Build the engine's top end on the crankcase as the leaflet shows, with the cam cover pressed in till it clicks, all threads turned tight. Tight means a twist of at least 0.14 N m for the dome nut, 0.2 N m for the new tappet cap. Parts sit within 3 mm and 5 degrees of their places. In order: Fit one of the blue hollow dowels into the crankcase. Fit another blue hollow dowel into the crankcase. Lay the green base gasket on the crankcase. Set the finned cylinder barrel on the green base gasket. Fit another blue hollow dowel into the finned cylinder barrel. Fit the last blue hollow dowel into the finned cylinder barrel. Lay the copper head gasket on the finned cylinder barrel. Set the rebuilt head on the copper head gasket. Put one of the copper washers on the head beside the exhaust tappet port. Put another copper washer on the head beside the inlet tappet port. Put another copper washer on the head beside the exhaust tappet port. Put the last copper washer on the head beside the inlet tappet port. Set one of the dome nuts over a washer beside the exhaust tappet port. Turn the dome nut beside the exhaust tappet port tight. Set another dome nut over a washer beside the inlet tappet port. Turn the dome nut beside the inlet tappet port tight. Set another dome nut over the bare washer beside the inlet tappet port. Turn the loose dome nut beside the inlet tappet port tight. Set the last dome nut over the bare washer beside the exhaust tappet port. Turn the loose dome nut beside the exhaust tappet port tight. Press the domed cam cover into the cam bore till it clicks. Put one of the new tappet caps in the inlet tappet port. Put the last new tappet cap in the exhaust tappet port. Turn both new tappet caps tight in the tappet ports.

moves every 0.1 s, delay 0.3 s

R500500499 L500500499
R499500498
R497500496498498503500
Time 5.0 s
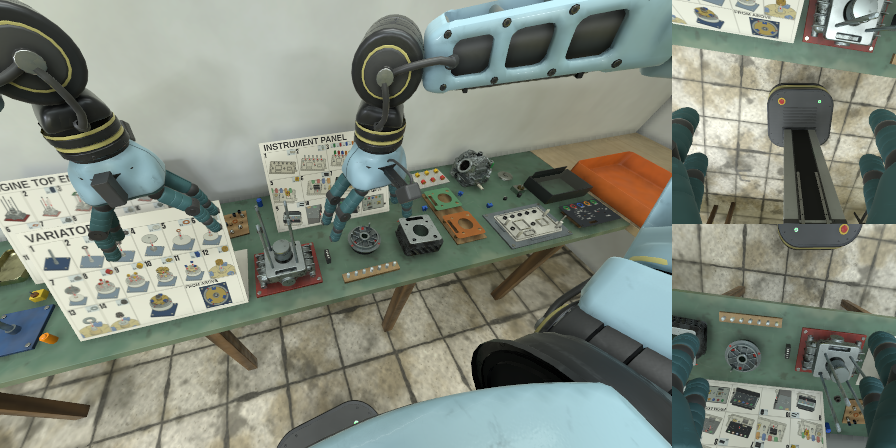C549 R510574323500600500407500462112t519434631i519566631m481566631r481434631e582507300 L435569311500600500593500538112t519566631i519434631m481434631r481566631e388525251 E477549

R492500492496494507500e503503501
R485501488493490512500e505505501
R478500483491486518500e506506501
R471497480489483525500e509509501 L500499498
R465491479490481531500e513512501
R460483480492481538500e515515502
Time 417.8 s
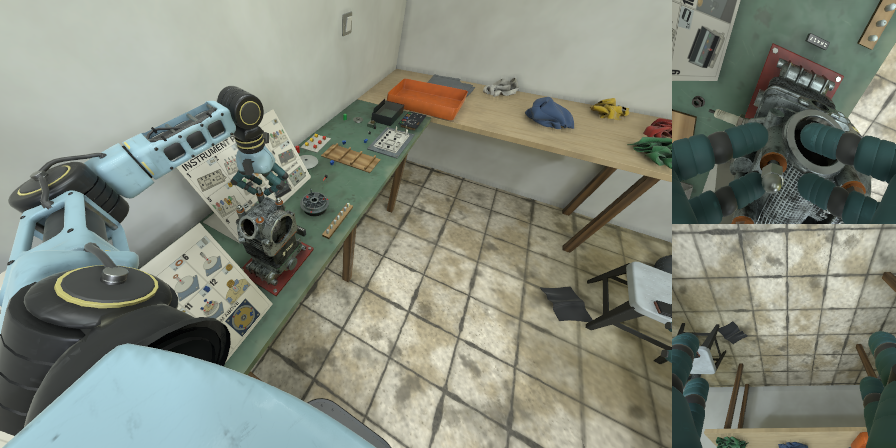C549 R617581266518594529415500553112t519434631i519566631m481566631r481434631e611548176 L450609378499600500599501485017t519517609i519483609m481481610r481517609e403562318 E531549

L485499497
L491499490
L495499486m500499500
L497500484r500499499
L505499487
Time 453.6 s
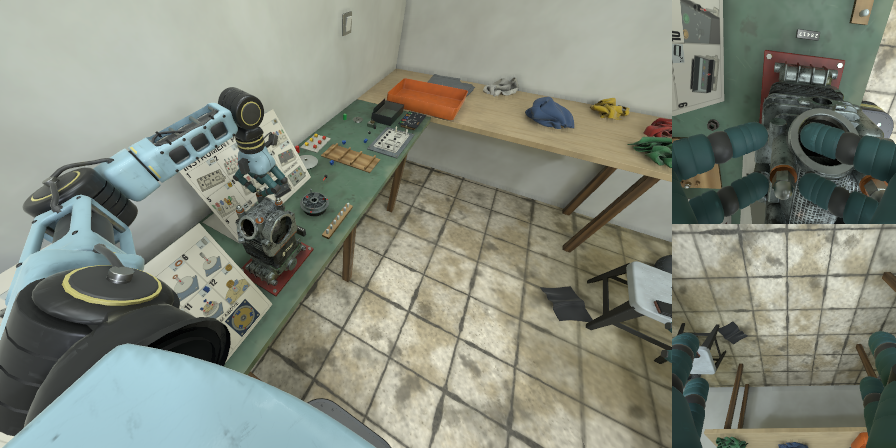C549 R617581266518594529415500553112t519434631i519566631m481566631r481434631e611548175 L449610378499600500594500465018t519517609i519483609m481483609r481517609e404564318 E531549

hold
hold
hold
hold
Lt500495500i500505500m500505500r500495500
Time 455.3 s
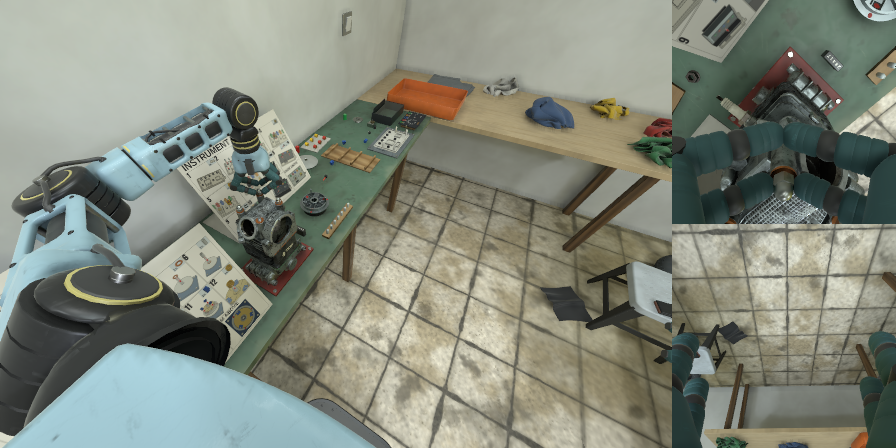C549 R617581266518594529415500553112t519434631i519566631m481566631r481434631e611548175 L447610379500600500598501518000t519506609i519493609m481487609r481513609e403563317 E531549

L503499499500521500500
L503499499500520500500
L503499498500518500500t500497497i500505496m500507495r500493495
L502499498500514500500t500491491i500515487m500517486r500484486
Lt500486486i500521477m500523476r500477476
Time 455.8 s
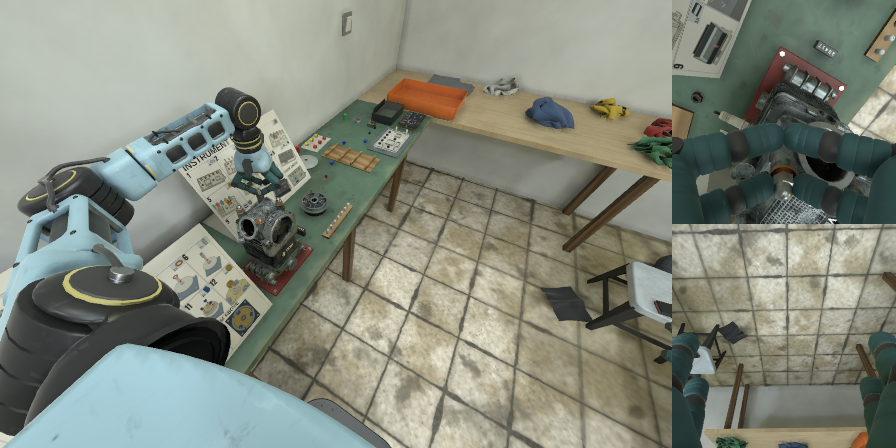C549 R617581266518594529415500553112t519434631i519566631m481566631r481434631e611548175 L448610379499600500600501492000t519507608i519493608m481487609r481513609e403564318 E531549

Lt500489490i500517483m500521480r500479480
Lt500493493i500512488m500518484r500482484
Lt500496496i500507492m500515488r500486488
Lt500499498i500503496m500510492r500490492
L500499499500503500500t500502501i500498500m500506497r500495497
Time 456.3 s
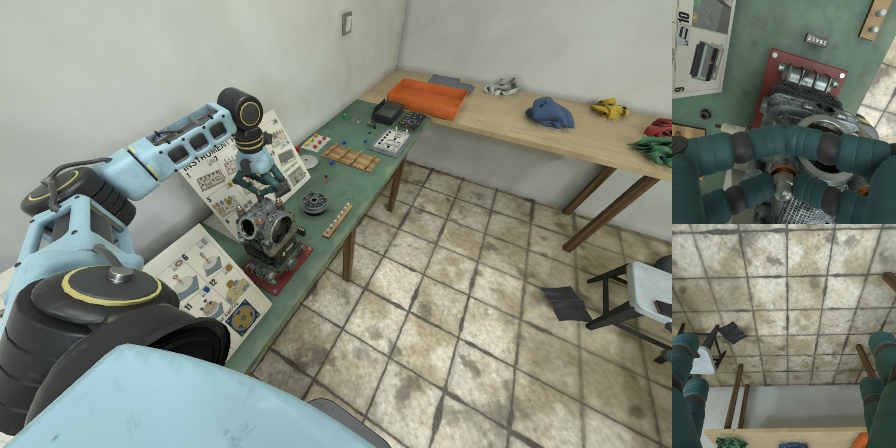C549 R617581266518594529415500553112t519434631i519566631m481566631r481434631e611548175 L449610379499600500596501473000t519505606i519496606m481488609r481512609e404564318 E531549

L501499499500508500500t500504502i500495502m500502499r500498499
L502499498500513500500t500504502i500495502
L502499498500517500500
L503499497500519500500t500494496i500508494m500512491r500488491
L503499497500521500500t500487489i500518483m500520481r500480481
L502499497500520499500t500484486i500521477m500524474r500476474
L502499497500518499500t500490490i500515484m500523476r500478476
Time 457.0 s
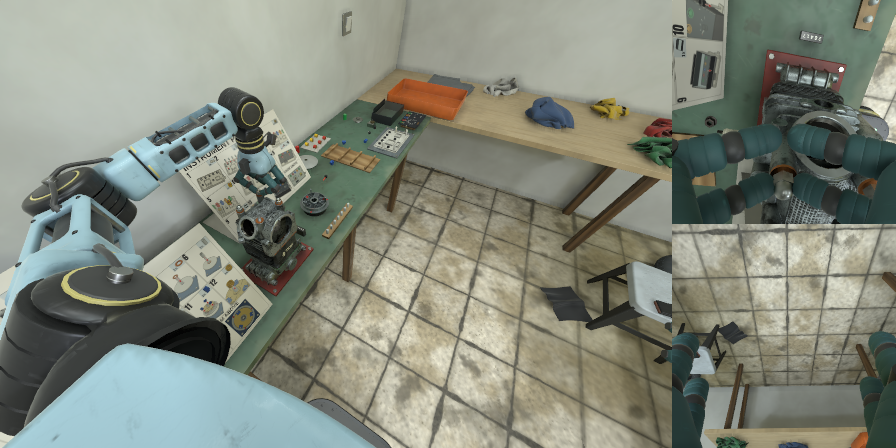C549 R617581266518594529415500553112t519434631i519566631m481566631r481434631e611548175 L449610379499600500592501461003t519510608i519490607m481487609r481513609e404564318 E531549

L501499498500513500500t500493494i500511490m500520481r500480481
Lt500496497i500507494m500517485r500483485
Lt500499499i500503498m500513490r500487490
Lt500502501i500499501m500509494r500491494
Lt500505503i500494503m500504497r500496497
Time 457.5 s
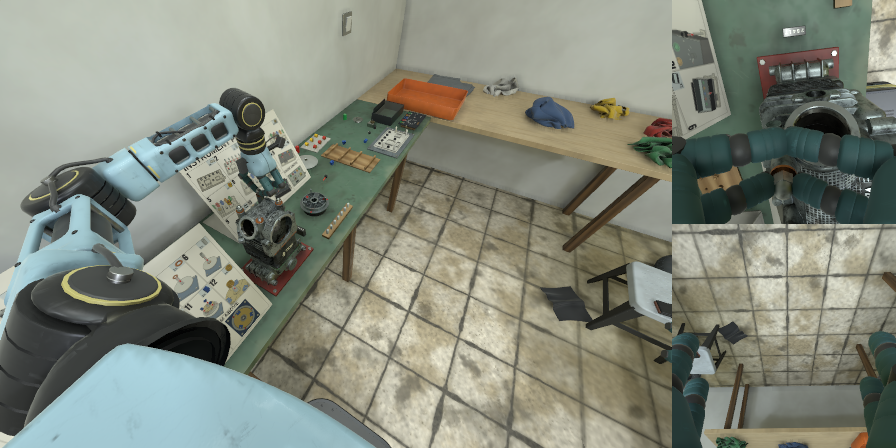C549 R617581266518594529415500553112t519434631i519566631m481566631r481434631e611548175 L451610378500600500577500436000t519505604i519496603m481488609r481512609e404564318 E531549

Lt500506503i500493503m500502498r500498498
L500499498500503500500i500494503
L501499498500508500500t500495496i500506495m500512491r500488491
L501499497500514500500t500487489i500517484m500520481r500480481
L502499496500518500500t500483485i500521477m500524474r500476474
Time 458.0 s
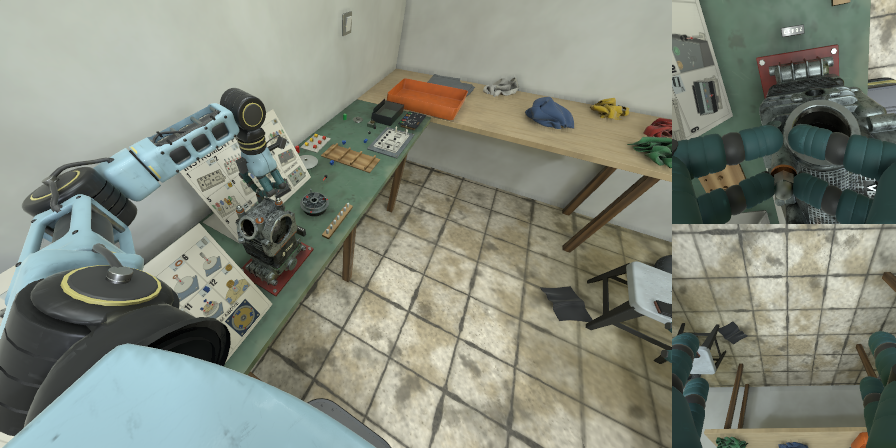C549 R617581266518594529415500553112t519434631i519566631m481566631r481434631e611548175 L451610378499600500576500435004t519511607i519490606m481487609r481513609e404564318 E531549

L502499496500519500500t500489490i500516484
L502499496500518500500t500492494i500511491m500521479r500479479
L501499496500514500500t500496496i500507494m500518483r500482483
Lt500499498i500503497m500515488r500485488
Lt500502500i500499500m500511492r500489492
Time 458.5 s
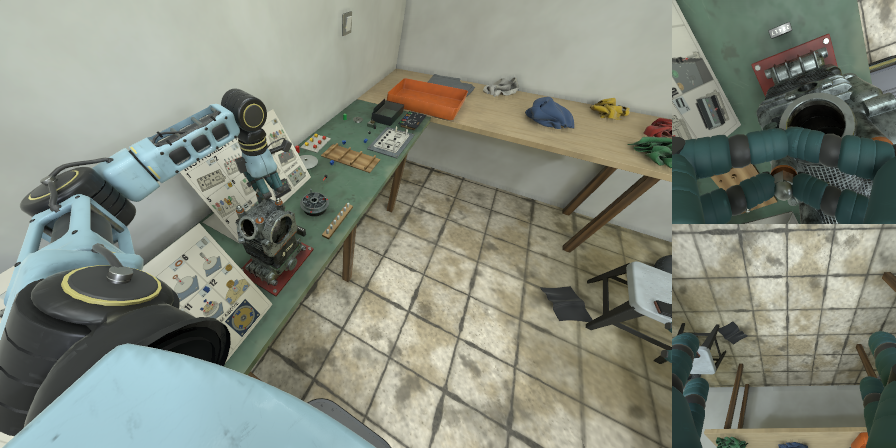C549 R617581266518594529415500553112t519434631i519566631m481566631r481434631e611548175 L451610377499600500559500419000t519505604i519496602m481488609r481512609e404564318 E531549

Lt500504503i500495503m500506496r500494496
Lt500506504i500491506m500502499r500498499
Li500493505
Lt500495497i500506496m500513491r500488491
Lt500487488i500518483m500521480r500480480
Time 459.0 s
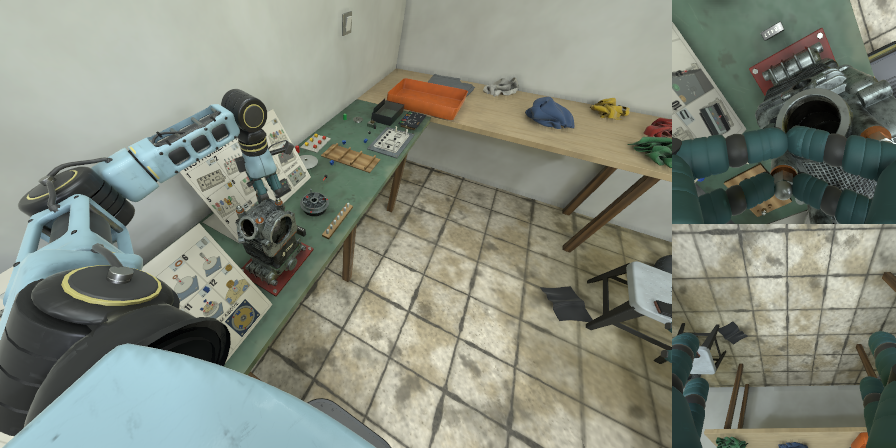C549 R617581266518594529415500553112t519434631i519566631m481566631r481434631e611548175 L452610376499600500551500414000t519509606i519493603m481488609r481512609e403564317 E531549

Lt500483484i500521476m500524473r500477474
Lt500489489i500515482m500523474r500478475
Lt500496495i500507492m500518483r500483484
Lt500508502i500493502m500505494r500495495
Lt500516505i500482507m500496500r500505500
Lt500516505i500481507m500495500r500506500
Lt500510504i500487506m500495501r500507501
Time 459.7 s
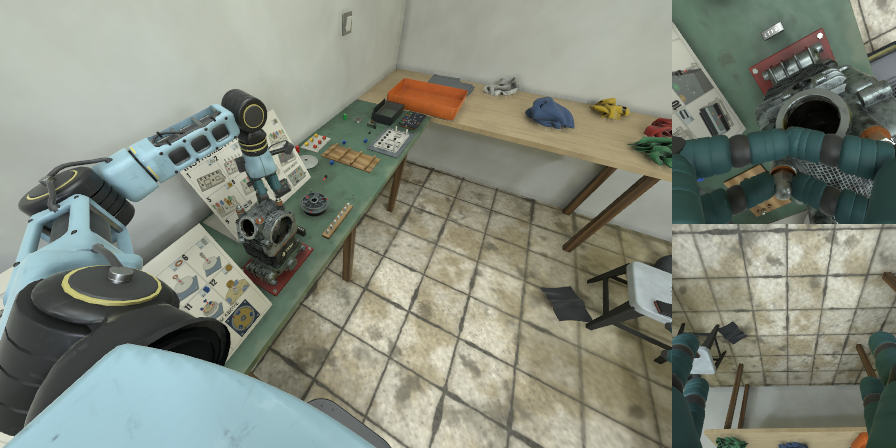C549 R617581266518594529415500553112t519434631i519566631m481566631r481434631e611548175 L452610376499600500551500414000t519506604i519496601m481488609r481511609e403564318 E531549

L500499499500497500500t500502502m500496501r500504501
L498500501500486500500t500499500i500500501m500499500r500501500
L497500503500473500500t500498500
L495500504500461500500t500498499i500502500r500499500
L494499503500454500500t500498500
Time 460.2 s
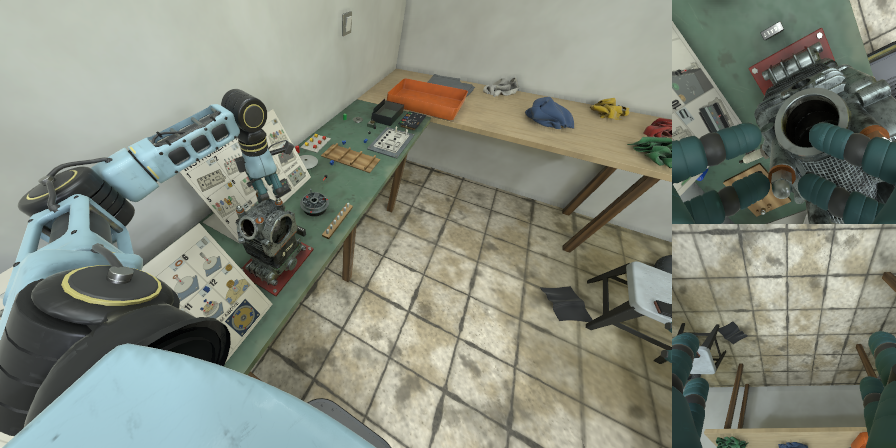C549 R617581266518594529415500553112t519434631i519566631m481566631r481434631e611548175 L452610376499600500552500414026t519522610i519479608m481483609r481518609e403564318 E531549

L493499502501451500500i500502500e498497499
L492499502501451500500t500499500
L492499501501455500500t500499500
L493499500500462500500
L496499499500476500500t500499500i500501501
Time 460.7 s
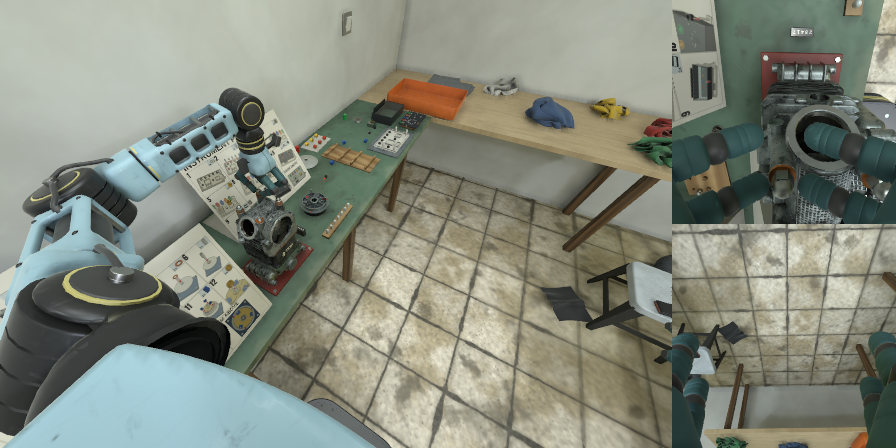C549 R617581266518594529415500553112t519434631i519566631m481566631r481434631e611548175 L450610378500600500590500456022t519519609i519481609m481483609r481517609e404564318 E531549

Lt500499500
hold
hold
Lt500499500i500501500m500501500r500499500
Lt500495500i500505500m500505500r500495500
